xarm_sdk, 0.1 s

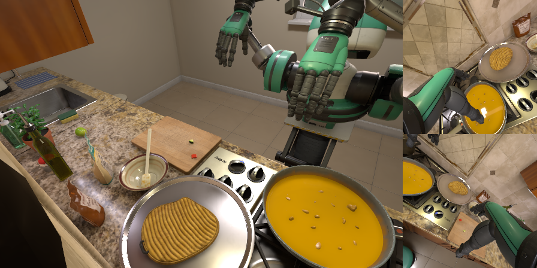R 344 -259 383, 0 0 -100, 100 0 0, 96, tips 15 -12 123, 21 106 124, 4 106 125, -13 107 122, -28 104 102. L 526 15 384, 0 0 -100, -100 0 0, 96, tips 15 12 123, 21 -106 124, 4 -106 125, -13 -107 122, -28 -104 102. Camera 988 107 644, -59 -52 -62, -61 79 -8
right.set_servo_cartesian([344.2, -259.2, 383.5, -180.0, 0.0, 90.0])
right.set_gripper_position(850)
right.move_thumb(14.9, -12.0, 123.1)
right.move_index(21.1, 105.6, 124.3)
right.move_middle(3.9, 106.3, 125.3)
right.move_ring(-12.6, 106.7, 121.6)
right.move_little(-28.1, 104.3, 102.2)
left.set_servo_cartesian([525.9, 15.4, 383.9, 179.9, -0.1, -90.0])
left.set_gripper_position(850)
left.move_thumb(15.1, 12.0, 123.1)
left.move_index(21.1, -105.7, 124.2)
left.move_middle(4.0, -106.2, 125.3)
left.move_ring(-12.5, -106.9, 121.5)
left.move_little(-28.1, -104.4, 102.2)

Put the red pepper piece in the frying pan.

right.set_servo_cartesian([344.3, -259.3, 383.1, -180.0, 0.0, 90.0])
right.move_middle(3.9, 104.3, 125.3)
left.set_servo_cartesian([526.3, 15.4, 383.5, 179.9, -0.1, -90.0])
